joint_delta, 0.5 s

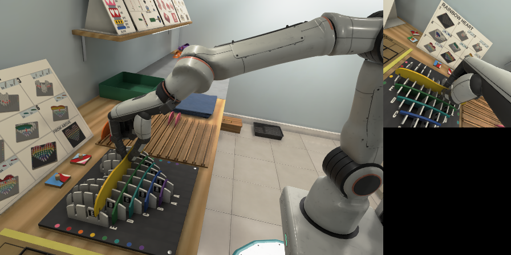R joints -17 6 105 -30 37 24, 661 165 928, 6 3 -100, 100 -3 5, 0, tips 22 57 176, 23 76 178, 9 65 89, -14 60 80, -31 59 72. Torso joints 354. Base. Camera 407 641 1302, 17 -87 -46, -96 -25 12

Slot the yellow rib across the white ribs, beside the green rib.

R512577413549619384501t501513495i502487495m500500500r499500500l501500500 B500500500
